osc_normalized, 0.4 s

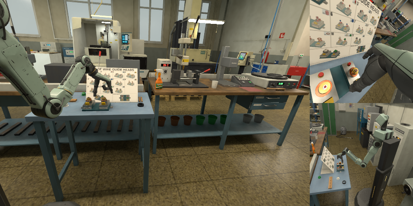R 525 313 979, 0 0 -100, 99 15 0, 75, tips 22 -8 149, 19 120 149, 8 52 90, -13 49 80. Base. Camera 221 -726 1320, 56 75 -37, 81 -58 5

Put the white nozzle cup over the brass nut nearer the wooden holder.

[-0.014, 0.009, 0.004, 0.000, 0.000, 0.000, -0.41, -0.011, -0.005, -0.001, 0.004, 0.004, 0.000, 0.000, 0.000, 0.000, 0.000, 0.000, 0.000, 0.000, 0.000, 0.000]
